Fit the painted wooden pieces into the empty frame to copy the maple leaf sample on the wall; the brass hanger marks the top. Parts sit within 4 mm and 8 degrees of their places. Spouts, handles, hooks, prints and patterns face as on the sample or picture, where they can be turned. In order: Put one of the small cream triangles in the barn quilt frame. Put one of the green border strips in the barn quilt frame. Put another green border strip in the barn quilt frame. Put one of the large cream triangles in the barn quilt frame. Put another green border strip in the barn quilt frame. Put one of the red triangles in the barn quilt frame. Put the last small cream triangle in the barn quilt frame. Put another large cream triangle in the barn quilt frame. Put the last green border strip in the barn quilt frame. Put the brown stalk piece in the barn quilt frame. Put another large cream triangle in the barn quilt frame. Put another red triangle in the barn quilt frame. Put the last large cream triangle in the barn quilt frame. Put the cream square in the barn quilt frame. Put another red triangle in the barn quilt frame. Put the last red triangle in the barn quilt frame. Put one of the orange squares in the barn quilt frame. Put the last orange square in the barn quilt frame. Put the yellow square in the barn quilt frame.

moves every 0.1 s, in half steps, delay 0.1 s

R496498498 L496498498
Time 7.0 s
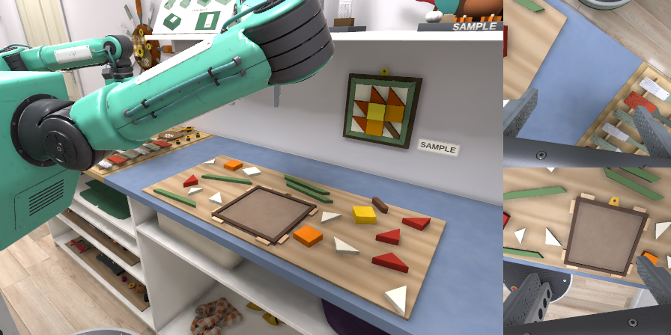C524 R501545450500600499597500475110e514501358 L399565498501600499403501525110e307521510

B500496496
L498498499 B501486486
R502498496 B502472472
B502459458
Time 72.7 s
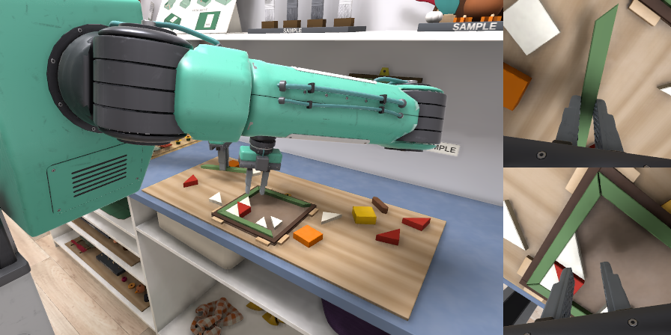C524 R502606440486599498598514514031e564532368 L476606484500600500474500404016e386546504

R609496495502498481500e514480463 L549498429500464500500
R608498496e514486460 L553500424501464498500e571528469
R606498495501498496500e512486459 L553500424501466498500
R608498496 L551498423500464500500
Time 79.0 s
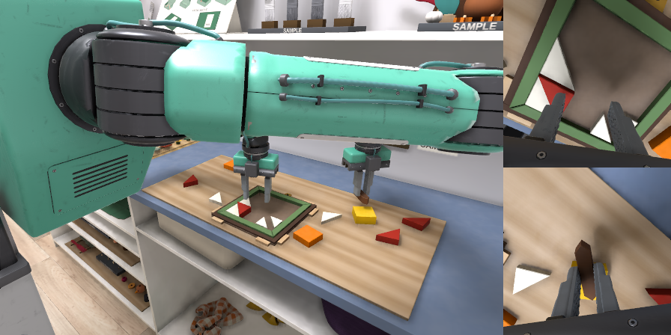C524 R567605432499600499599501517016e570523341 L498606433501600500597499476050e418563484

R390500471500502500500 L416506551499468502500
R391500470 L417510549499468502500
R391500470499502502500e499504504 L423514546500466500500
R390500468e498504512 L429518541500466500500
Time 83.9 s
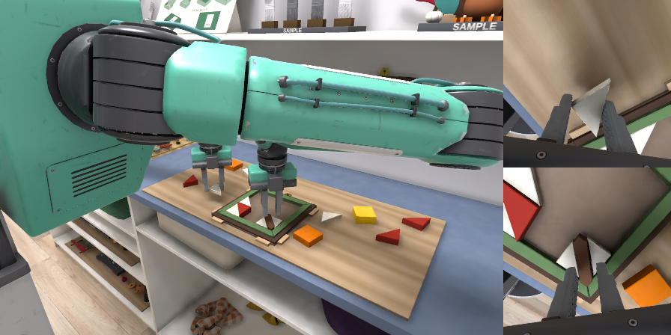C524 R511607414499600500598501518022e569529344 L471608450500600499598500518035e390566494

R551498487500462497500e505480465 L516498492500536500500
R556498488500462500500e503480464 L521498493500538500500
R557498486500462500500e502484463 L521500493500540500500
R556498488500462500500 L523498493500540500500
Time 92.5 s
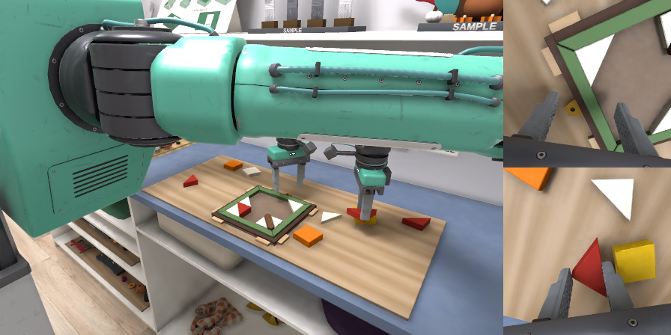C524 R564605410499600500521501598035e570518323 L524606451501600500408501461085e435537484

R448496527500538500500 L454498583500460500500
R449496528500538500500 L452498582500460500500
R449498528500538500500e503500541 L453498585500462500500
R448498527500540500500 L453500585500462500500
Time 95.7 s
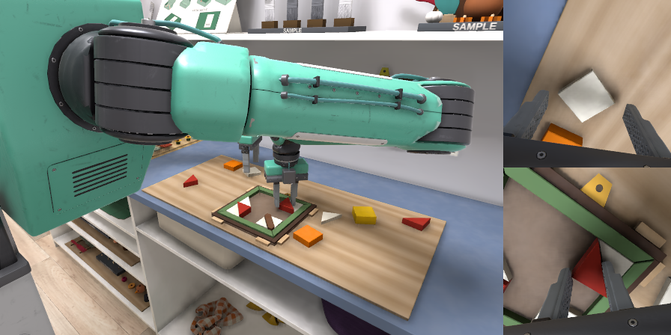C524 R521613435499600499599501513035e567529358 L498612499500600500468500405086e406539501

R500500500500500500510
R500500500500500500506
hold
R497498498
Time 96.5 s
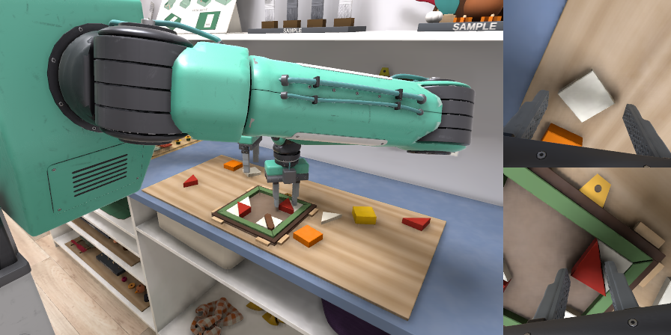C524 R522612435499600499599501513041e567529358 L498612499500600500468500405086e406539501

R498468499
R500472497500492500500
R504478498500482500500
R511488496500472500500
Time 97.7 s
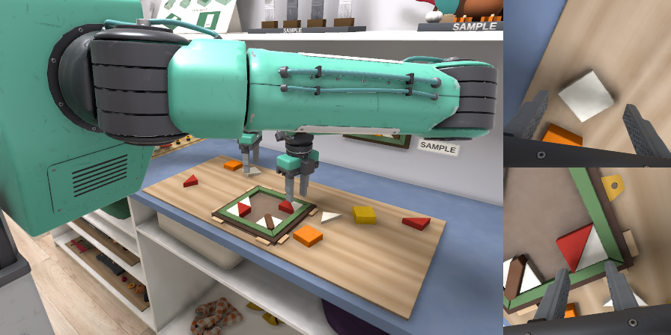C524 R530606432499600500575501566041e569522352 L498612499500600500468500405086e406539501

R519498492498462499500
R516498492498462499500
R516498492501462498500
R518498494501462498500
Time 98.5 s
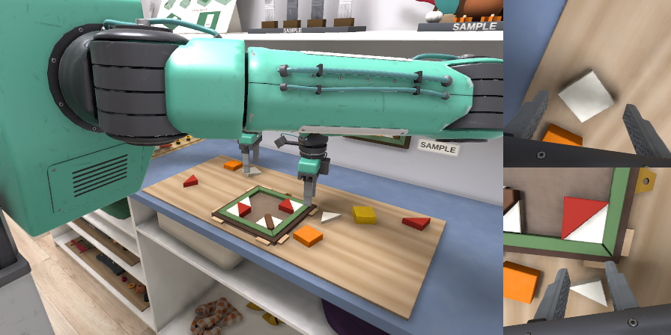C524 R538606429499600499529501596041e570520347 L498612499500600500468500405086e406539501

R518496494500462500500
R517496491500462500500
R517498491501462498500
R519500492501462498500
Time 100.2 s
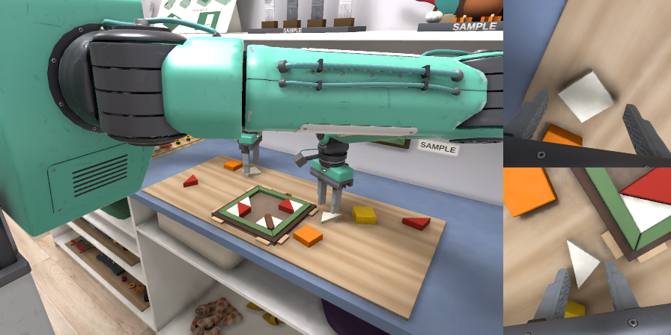C524 R549610426500600500452500588041e571519342 L498612499500600500468500405086e406539501

hold
hold
R497498500
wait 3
R497504498
R497512498
R498522499
R498528499
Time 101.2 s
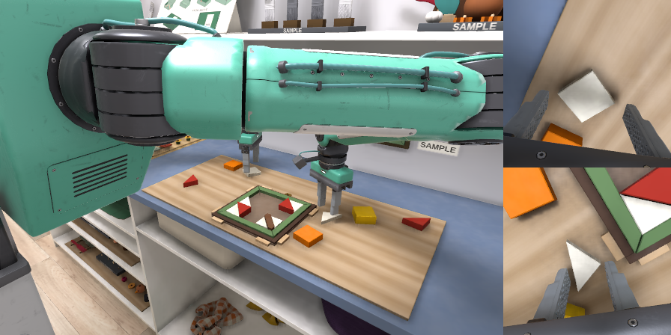C524 R549613425500600500452500588041e571521342 L498612499500600500468500405086e406539501

R498526499
R498518499
R497510500
hold
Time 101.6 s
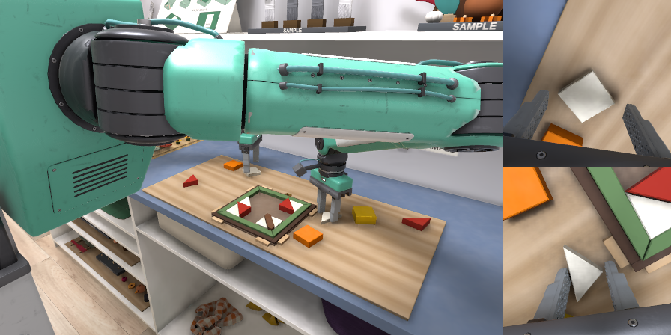C524 R549617425500600499452500588041e570523343 L498612499500600500468500405086e406539501

hold
R498498499500500500485
hold
hold
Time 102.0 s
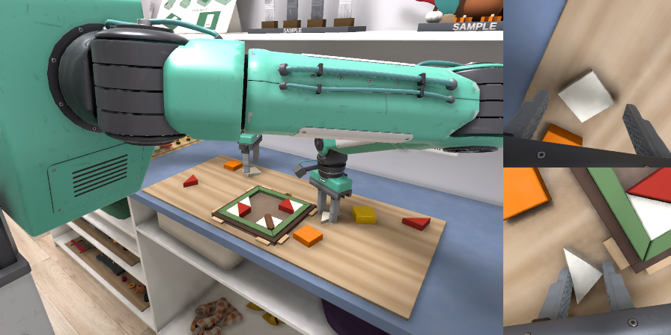C524 R549617425500600500452500588035e570523343 L498612499500600500468500405086e406539501

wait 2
R496490499
R496480499
R497464500
R498456499
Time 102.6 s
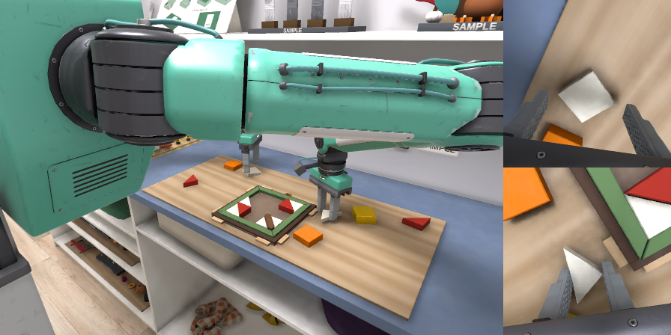C524 R549614425500600500452500588035e570522342 L498612499500600500468500405086e406539501

R497456500500504500500
R494464501500508500500e502480501
R488478503500520500500
R484490508500530500500
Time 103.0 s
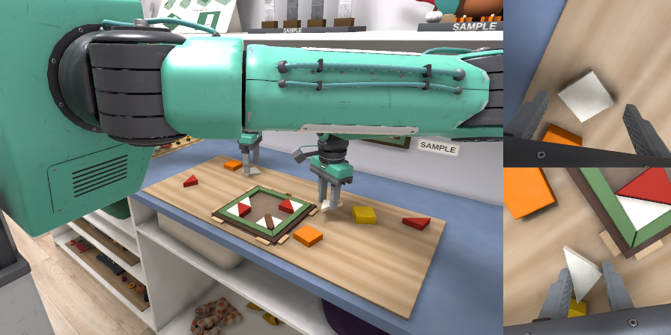C524 R548607426500600500459500591035e571518341 L498612499500600500468500405086e406539501

R476498511500536500500
R473498512500538500500
R470498512500540500500
R472498513500540500500
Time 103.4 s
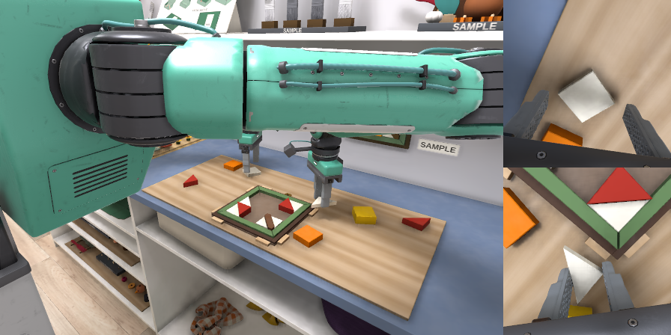C524 R544607428500600500481500598035e571519344 L498612499500600500468500405086e406539501

R472498513500540500500
R472498513500538500500
R472498513500538500500e496502527
R472498513500540500500
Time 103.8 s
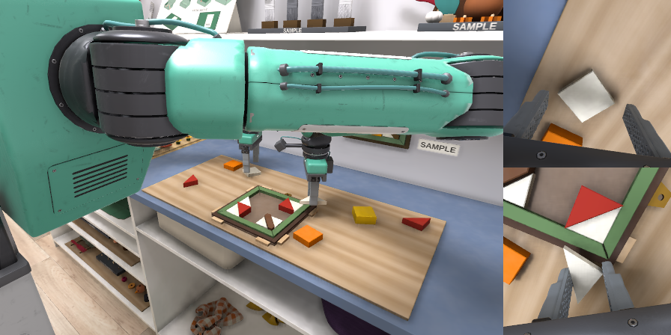C524 R539607431499600500509501600035e570520348 L498612499500600500468500405086e406539501

R472498513500540500500
R470498512500540500500
R471498510500538500500
R473498512500540500500
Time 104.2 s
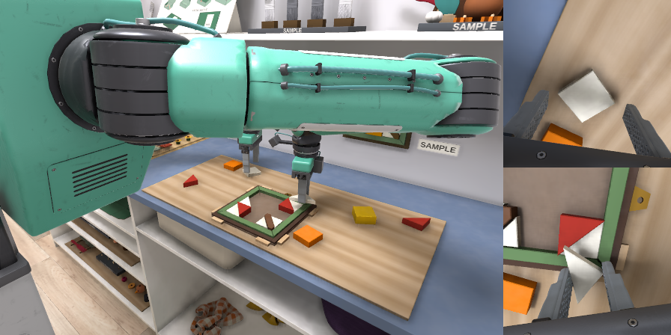C524 R533607433499600499537501593035e569521352 L498612499500600500468500405086e406539501

R472498513500538500500
R470498515500540500500
R472498513500540500500e494502526
R472498513500540500500
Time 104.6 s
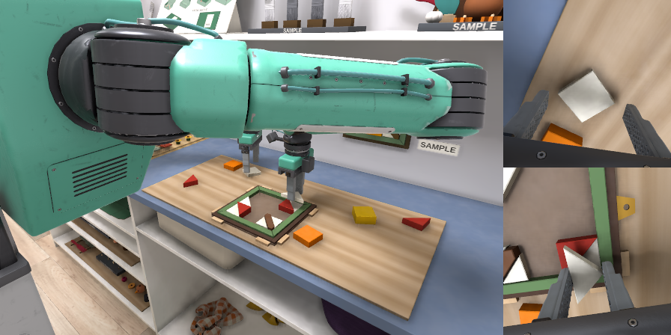C524 R528607436499600499562501578035e568523356 L498612499500600500468500405086e406539501

R472498513500538500500
R471498510500540500500
R471500510500540500500
R472502513500540500500
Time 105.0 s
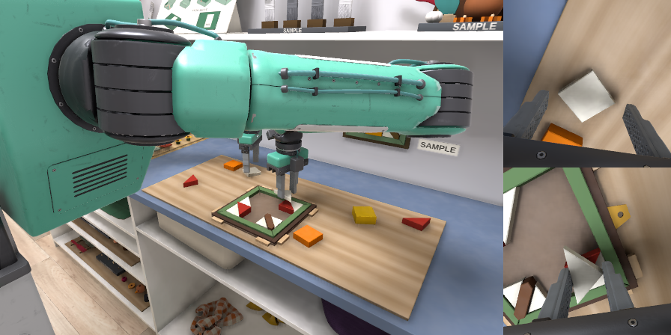C524 R522607439499600499584501555035e567525362 L498612499500600500468500405086e406539501

R472504513500538500500
R473506512500538500500
R474508510500540500500
R477510510500538500500e492512519
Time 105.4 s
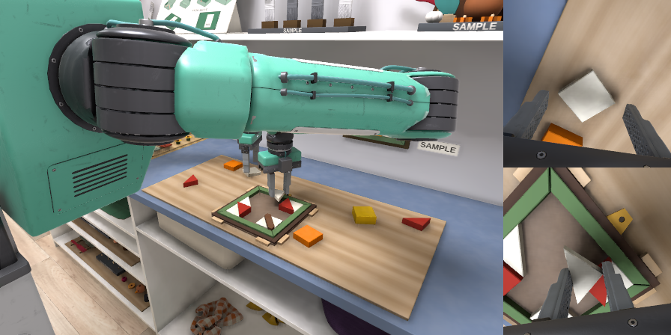C524 R517608441499600499594501533035e565527365 L498612499500600500468500405086e406539501

R484508508500530500500e493504518
R491506505500522500500e494504513
R494502501e498508503
R497500498501504498500e499506502
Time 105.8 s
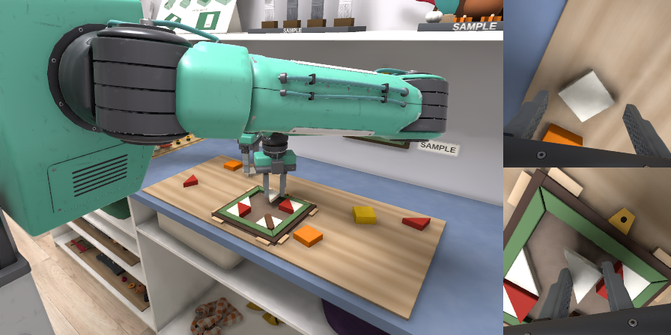C524 R514610443499600499599501513035e564528369 L498612499500600500468500405086e406539501

hold
hold
hold
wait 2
R500500500
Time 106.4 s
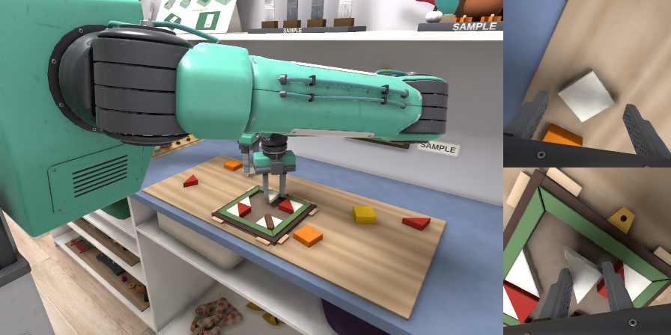C524 R514610443500600499599501513035e564529369 L498612499500600500468500405086e406539501

hold
R498498499
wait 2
R497504498 L498504499
R497510498 L500510500
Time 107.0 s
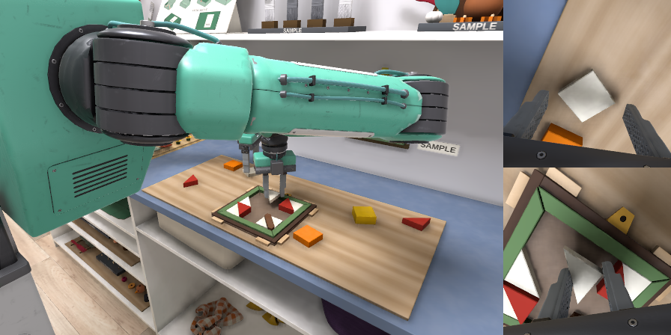C524 R514610443499600499599501513035e564529369 L498612499500600500468500405086e406539501

R497518498 L498518499
R498522499 L498520499
R498520499 L498518499
R497514500 L500512500
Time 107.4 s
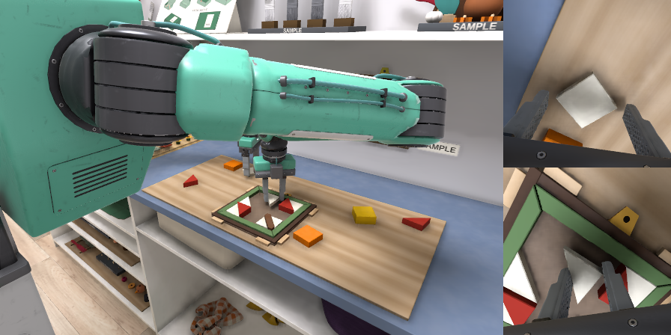C524 R514615443499600499599501513035e564532369 L498616499500600500468500405086e407542500

L498508499
R498502499
hold
R498500499500500500510 L498498499500500500476
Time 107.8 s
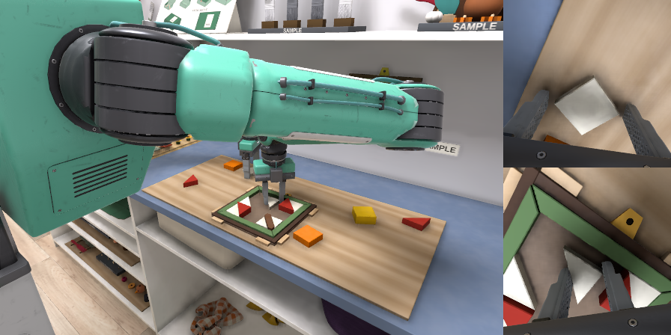C524 R514616443499600499599501513035e563532369 L499618499500600500468500405086e407542500

R498500499500500500505
hold
hold
R498496499500500497500
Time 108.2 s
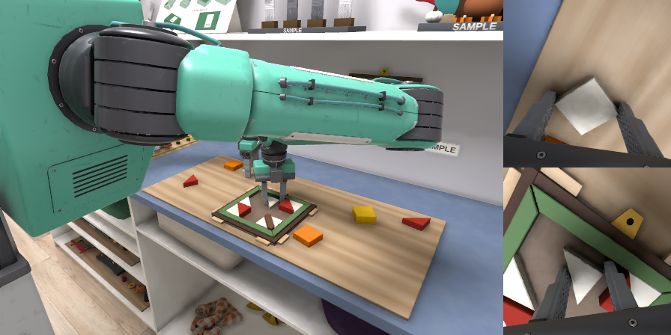C524 R514616443499600499599501513040e563532369 L499618499500600500468500405071e407542500

R498492499502500484500
R498486499504500470500
R496484499506498461500
R497488500506498461500
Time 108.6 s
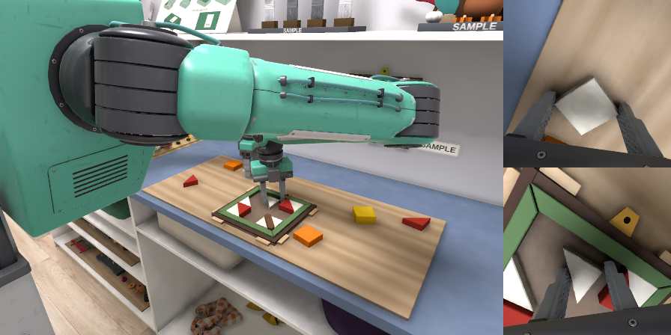C524 R514615443513599501598487513040e562530374 L499618499500600500468500405071e407542500

R500492500505500465500
R506494499503502474500
R510496500501500486500e492488519
R517498501e499490504
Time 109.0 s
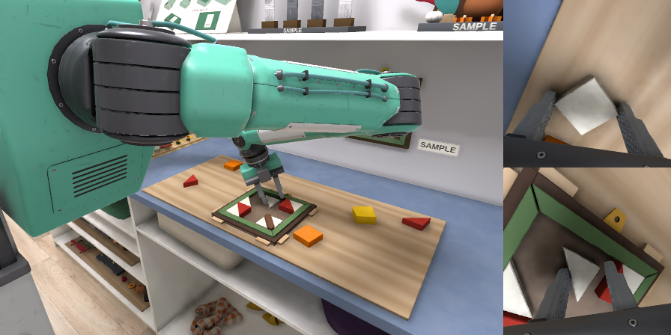C524 R514613443533594504593467512040e559530380 L499618499500600500468500405071e407542500

R522498502
R521498499500500500500
R517498501
R513498500
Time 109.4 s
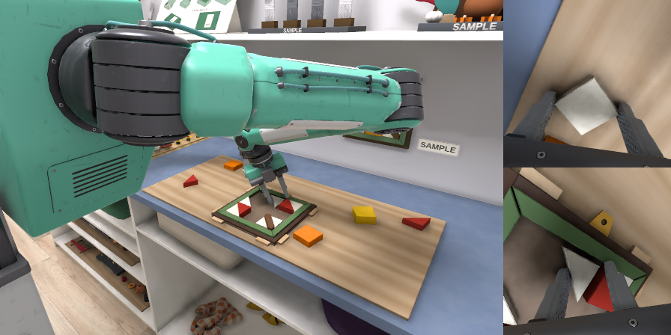C524 R519613443535593504593464513040e560528379 L499618499500600500468500405071e407542500

hold
hold
R497492498 L498490499
R496482499 L498478499
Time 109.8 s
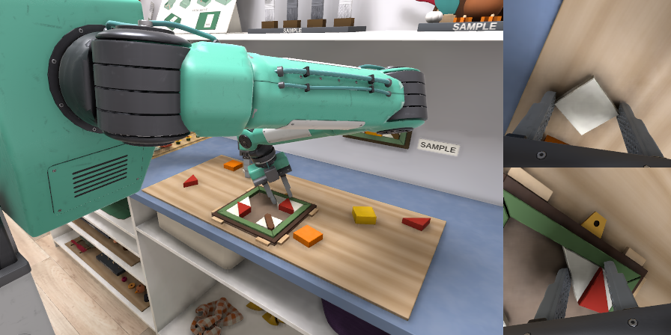C524 R520613443535593504593464513040e560527378 L499618499500600500468500405071e407542500

R496472499500500503500 L498464499
R497468498499500507500 L497456498
R500472497499500514500 L498456496
R505480497498496522500 L500466490500498500500
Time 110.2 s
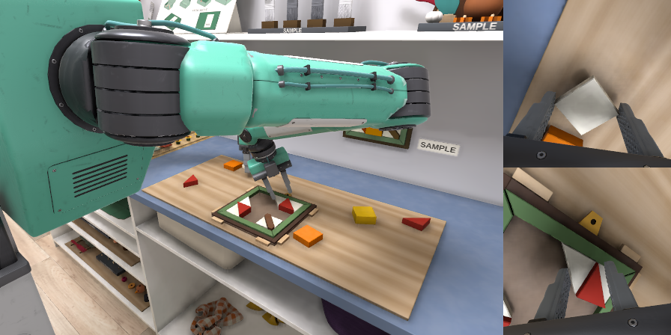C524 R520609443533594504593467513040e561525377 L498612499500600500468500405071e406539501

R523488490496488525500 L502480471500490500500
R541494484494480526510 L507490449500484500500
R560498476493474525500 L511496429500482500500
R574498472493470525500e521488429 L512498415500482500500
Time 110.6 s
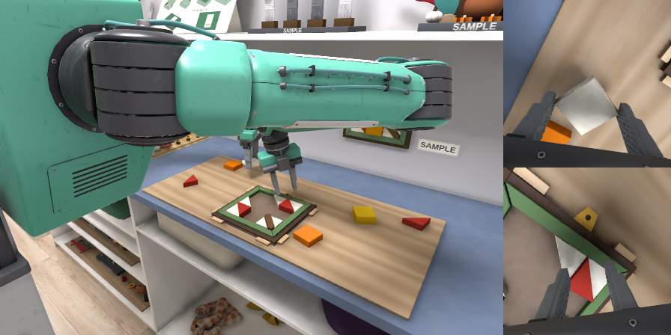C524 R524606442517599503596483521043e566524367 L499607494501600500474500404071e407538501

R582498471494468521500 L511500409500482500500e528520481
R583498469495466516500 L511500409500480500500
R583498469495462509500 L511502409500480500500
R583498469498460503500 L513500410500480500500
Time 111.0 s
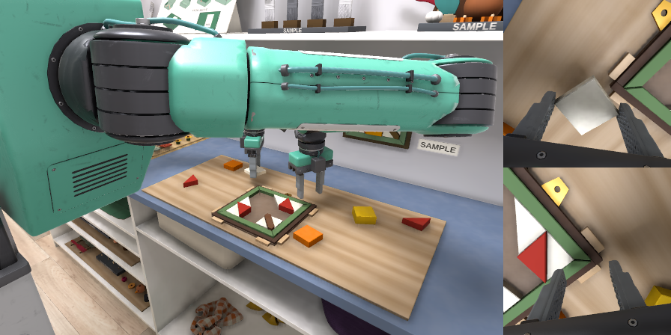C524 R543606435500600500589500546050e570521349 L502607473501600500489500401071e413542497

R583498469500460500500 L513504410500482500500
R583496469501460498500 L511506412500480500500
R582496468501460498500e503488467 L508508419500480500500
R583496469498460499500 L506510431500482500500
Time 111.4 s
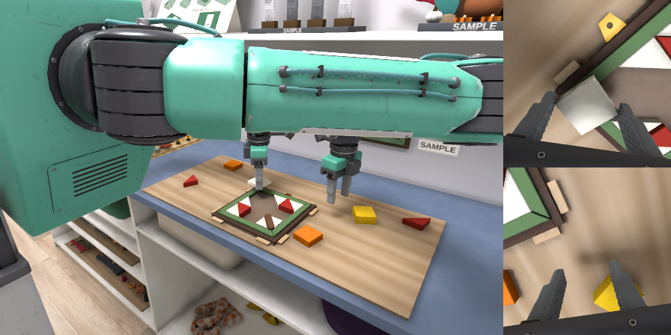C524 R559606430499600500575501566050e571521342 L505608457500600500501500400071e419544493

R583498469498460499500 L504508450498486499500
R583498469500460500500 L503506467498490499500
R583498469501462498500 L501502486500494500500
R583500469500462497500
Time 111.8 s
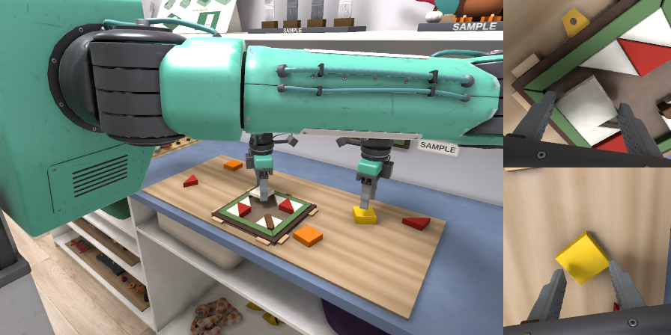C524 R579606423499600499550501587050e571519334 L507610445500600499513499401071e424548488

R581504470500460497500
R579506471500460500500e500504500 L497498500
R574508472500460500500e501504506
R564510477501462498500e499508507
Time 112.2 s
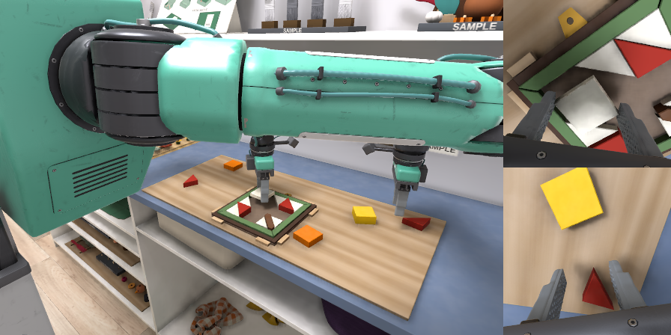C524 R596608417499600499524501597050e571520333 L507611445500600500513500401071e424548488

R545510482500470497500e500506510
R527506488500478497500e500506510
R509502495
R501498498500496500500
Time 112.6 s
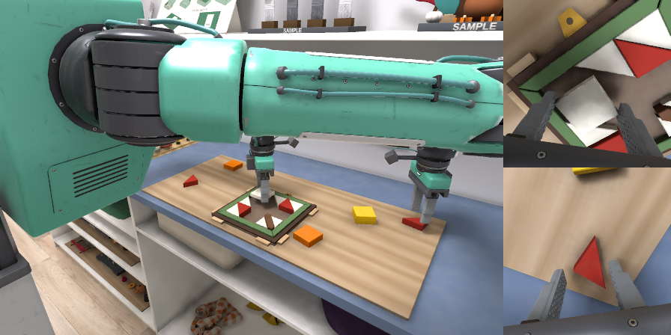C524 R605610414500600499505501600050e571521333 L507611445500600500513500401071e424548488

hold
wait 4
R496496499
hold
hold
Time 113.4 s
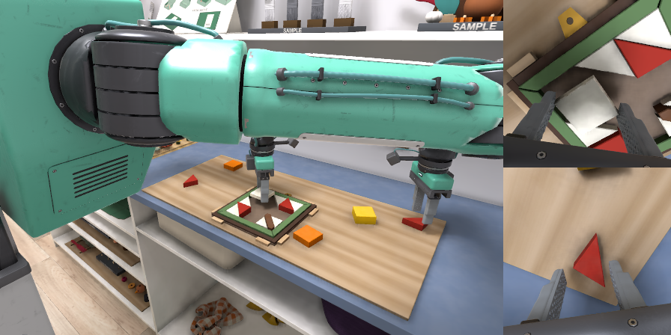C524 R605610413499600499504501600050e571521333 L507611445500600500513500401071e424548488

hold
R497502500 L497502500
R497508500 L497510500
R496514499 L497518500
R496518499 L498522499
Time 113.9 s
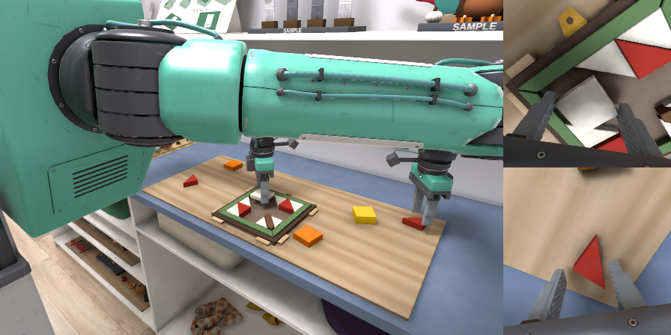C524 R605612413499600499504501600050e571522334 L507613445500600500513500401071e424549488

R497516500 L497520498500498500500
R499510502 L496516499
R497504500 L497508500
hold
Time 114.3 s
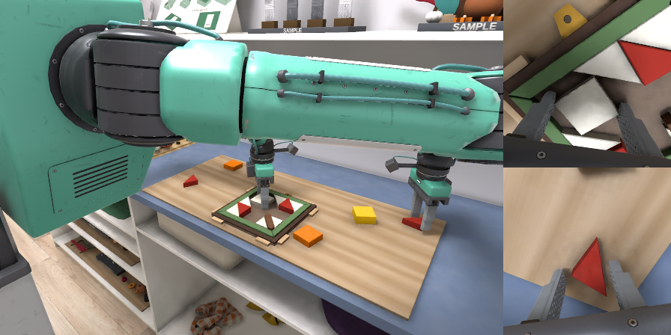C524 R605615414499600499504501600050e571523334 L507616445500600500514500401071e424550487

hold
R497498500500500500476 L497500500500500500510
L497500500500500500505
hold
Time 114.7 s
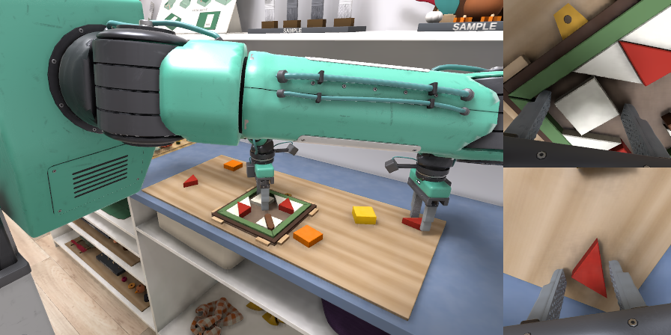C524 R605615414499600499504501600035e571523335 L507617445500600499514499401076e424551487

hold
L498496499503500500500
L498488499514500501500
L498482499524500502500
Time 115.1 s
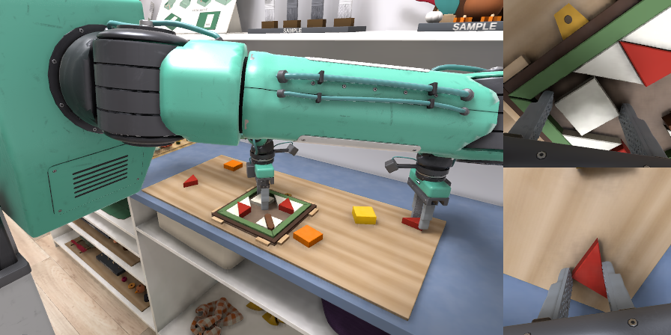C524 R605615414499600499504501600035e571523335 L507616445499600503514503401076e425550487

L496484502519500502500
R498496499 L495494506
R497488500 L496498515
R496478499 L495498519
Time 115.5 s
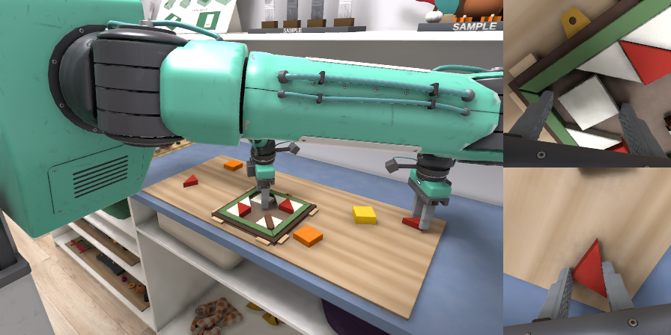C524 R605615414499600499504501600035e571523335 L507614446498599512514512402076e427547487

R493464499500502500500 L495498522
R489456501500506500500 L494498521
R470456509500516500500 L493498518
R446464516500528500500e502482501 L494498513
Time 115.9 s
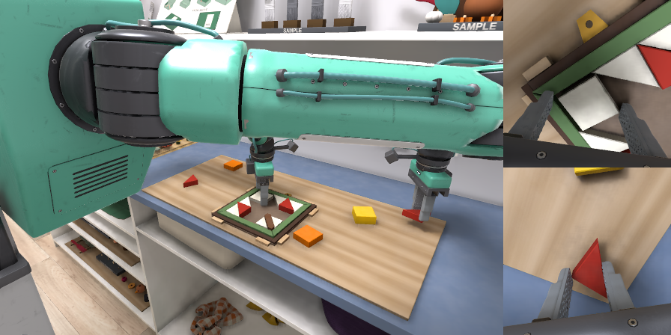C524 R604608414499600499507501600035e571521333 L506614450498599511514511402076e426547488

R424478521500534500500 L497498508
R413488525500536500500
R405498526500536500500 L497492498
R404498528500538500500 L498482496
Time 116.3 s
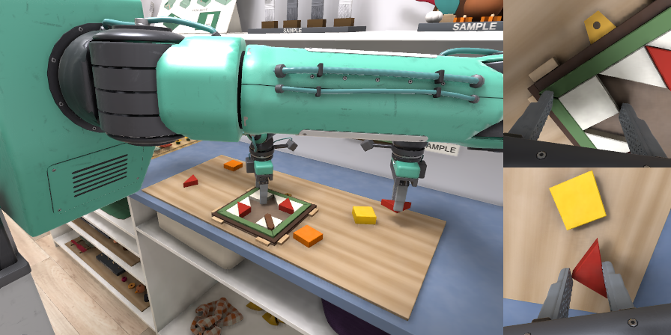C524 R589604419500600500531500595035e571518332 L506614452498599511514511402076e425546489

R401498528499538502500e500500528 L497470498497500498500
R402498530499538502500e500498528 L496466499491500498500
R402498529500538500500e500502536 L493468502487500497500
R402498529500538500500e499506540 L488476506484498498500
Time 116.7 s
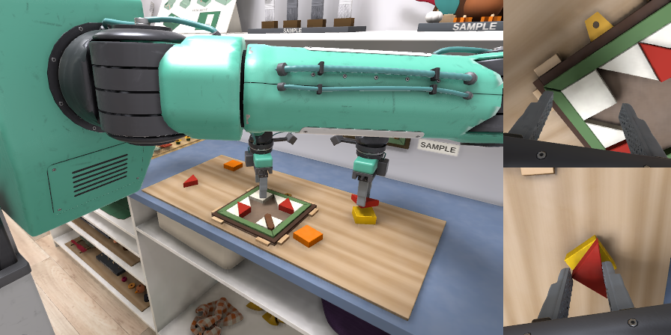C524 R566605425500600499558501582035e571519337 L506608451500600506514506401076e423544491

R404496528502538501500e498506542 L469486516487494497500
R404498528502536501500e496510543 L449496526493490499489
R404498528500536500500e495510547 L431498535497488500500
R404498528500538500500e492510558 L422498540500486500500
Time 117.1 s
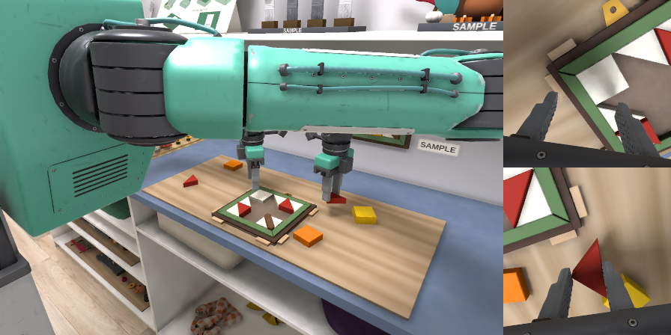C524 R547605431500600499577501564035e570520346 L497606456500600500520500402065e412545496

R404500528500538500500e491510559 L418498545500486500500
R404500528499536502500 L418498545500486500500
R405504526499536502500 L417500544499488502500
R409506527500538500500 L417500544500488500500
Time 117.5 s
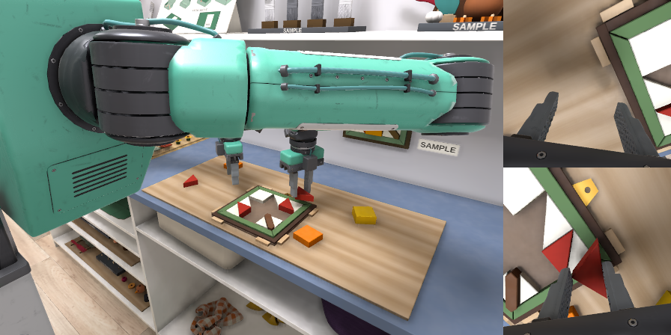C524 R527605437499600499591501541035e568522358 L480606466501600500529500404065e395545503

R416508525502538501500 L417500544500486500500
R427508521502536501500e481514556 L418502545500486500500
R445508515500528500500e485514542 L419504543499486502500
R464506510500520500500e489512527 L422508540500488500500
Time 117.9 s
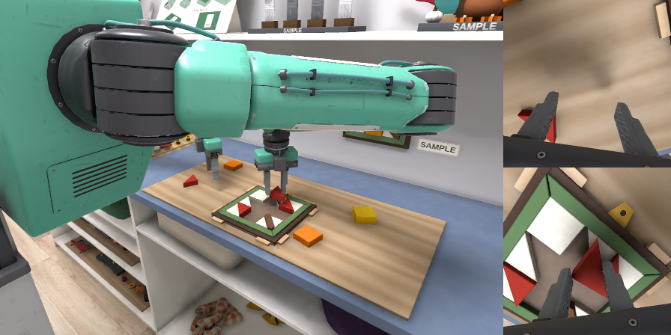C524 R513607441499600499598501519035e565525367 L465607474501600500538499407065e380544506

L429510538500488500500
R496500499500504500500 L438510533502488501500
L456508523502490501500
L472508513500492500500
